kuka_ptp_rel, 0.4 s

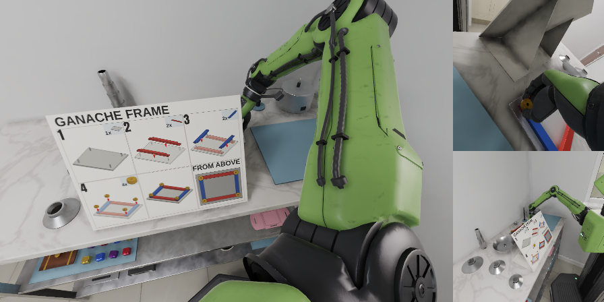R joints -49 131 79 59 59, 478 -392 37, 2 -5 -100, 10 99 -5, 18, tips 11 29 124, 25 62 125, 7 63 126, -10 43 55. Torso joints 599. Base. Head -38 48. Camera 112 -49 493, 53 -41 -74, -62 -79 0

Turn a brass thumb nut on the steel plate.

PTP_REL {A1 2.00, A2 -2.46, A3 2.20, A4 -3.92, A5 5.67}
GRIP(3.2)
SET_thumb({thumb_x 1.5, thumb_y 0.2, thumb_z -0.1})
